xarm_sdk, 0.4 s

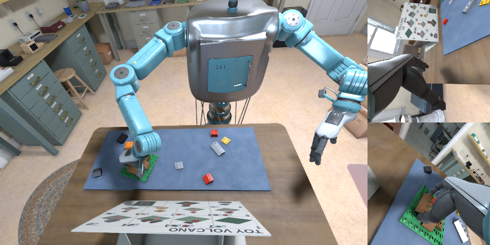R 528 -439 35, 0 -1 -100, -33 -94 1, 39, tips 14 11 124, 13 85 125, 7 45 63. L 561 241 156, 28 20 -94, -57 82 0, 96, tips 15 12 123, 21 -106 124, 4 -106 125. Base. Camera 884 -181 685, -68 -6 -73, 1 100 -9
right.set_servo_cartesian([527.7, -438.9, 35.2, 179.7, -0.1, -19.2])
right.set_gripper_position(344)
right.move_thumb(13.8, 11.1, 124.3)
right.move_index(13.5, 85.1, 125.1)
right.move_middle(6.6, 44.8, 62.8)
left.set_servo_cartesian([560.7, 241.2, 155.8, 180.0, 20.2, -145.0])
left.set_gripper_position(850)
left.move_thumb(15.2, 11.9, 123.1)
left.move_index(21.2, -105.6, 124.3)
left.move_middle(4.1, -106.1, 125.3)
base.move(0.0, 0.0, 0.0)

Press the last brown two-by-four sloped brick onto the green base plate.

right.set_servo_cartesian([523.6, -437.5, 41.6, 180.1, 0.4, -18.2])
right.set_gripper_position(419)
right.move_thumb(13.3, 3.4, 124.3)
right.move_index(12.6, 91.4, 125.0)
right.move_middle(6.6, 44.8, 64.8)
left.set_servo_cartesian([561.0, 241.2, 156.4, 180.0, 20.2, -145.0])
base.move(0.1, 0.1, 0.0)
